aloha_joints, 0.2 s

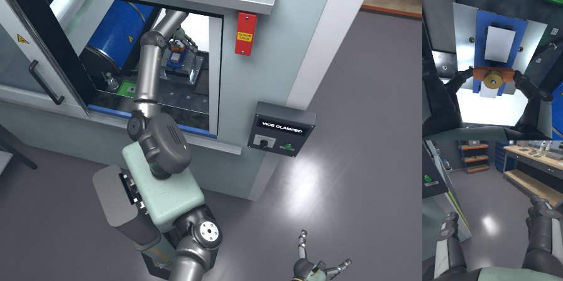R joints 60 145 -68 138 1 22 -172, 400 -453 364, 89 27 -35, 32 -94 9, 126, tips 0 -75 145, 23 74 147, 0 74 147, -23 74 147. L joints -48 127 -1 45 -66 55 37, 442 754 179, -1 -1 -100, -79 61 0, 67, tips 0 45 145, 23 -99 132, 0 -39 146, -23 -98 133. Torso joints 719. Base. Camera 22 -381 1349, 23 41 -88, 88 -48 0
[-0.836, 2.215, -0.021, 0.779, -1.144, 0.964, 0.638, 0.53, 0.000, 0.045, 0.145, 0.023, -0.099, 0.132, 0.000, -0.039, 0.146, -0.023, -0.098, 0.133, 1.044, 2.533, -1.180, 2.405, 0.016, 0.379, -3.010, 1.00, 0.000, -0.075, 0.145, 0.023, 0.074, 0.147, 0.000, 0.074, 0.147, -0.023, 0.074, 0.147, 0.719, 0.000, 0.000, 0.000]

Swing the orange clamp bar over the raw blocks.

[-0.842, 2.219, -0.015, 0.762, -1.165, 0.973, 0.678, 0.41, 0.000, 0.001, 0.132, 0.023, -0.093, 0.137, 0.000, 0.021, 0.116, -0.023, -0.092, 0.138, 1.045, 2.535, -1.182, 2.405, 0.017, 0.380, -3.011, 1.00, 0.000, -0.075, 0.145, 0.023, 0.074, 0.147, 0.000, 0.074, 0.147, -0.023, 0.074, 0.147, 0.719, 0.000, 0.000, 0.000]
